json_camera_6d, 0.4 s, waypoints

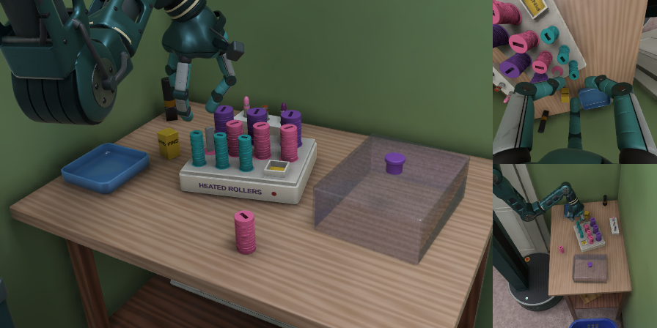R -84 -95 913, -6 85 52, -97 7 -23, 37, tips 0 -27 153, 24 14 153, -23 14 152. Camera 1309, -5 -87 -49
{"arm": {"position": [-0.084, -0.095, 0.913], "rotation": [0.231, 0.523, -0.820, -0.971, 0.071, -0.228], "gripper": 0.037, "thumb": [0.000, -0.027, 0.153], "index": [0.024, 0.014, 0.153], "middle": [-0.023, 0.014, 0.152]}}

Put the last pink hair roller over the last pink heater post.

{"arm": {"position": [-0.052, -0.056, 0.846], "rotation": [-0.223, 0.497, -0.839, -0.975, -0.124, 0.186], "gripper": 0.037, "thumb": [0.000, -0.027, 0.153], "index": [0.023, 0.014, 0.153], "middle": [-0.023, 0.014, 0.152]}}
